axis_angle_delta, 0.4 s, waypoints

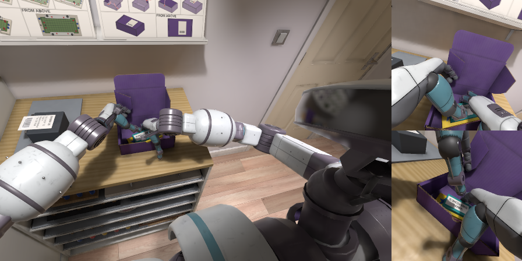R 635 177 899, -5 3 -100, 98 19 -4, 119, tips 21 -27 145, 30 143 146, 6 143 147. L 686 249 1006, 21 -67 -71, -96 -29 0, 90, tips 21 -2 153, 30 -112 155, 6 -113 154. Base. Camera 80 272 1630, 59 -32 -74, -33 -93 14

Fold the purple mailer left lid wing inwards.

right position: 0.0 0.0 -1.2; rotation: -0.03 1.00 0.09 3.9; thumb: 0.0 0.0 0.0; index: 0.0 0.0 0.0; middle: 0.1 0.3 0.1
left position: -1.9 2.4 -0.1; rotation: -0.04 0.02 -1.00 5.0; gripper: 9.1; thumb: 0.0 0.0 0.0; index: 0.0 -0.3 0.0; middle: 0.0 0.0 0.0
base: 0.0 0.0 0.0
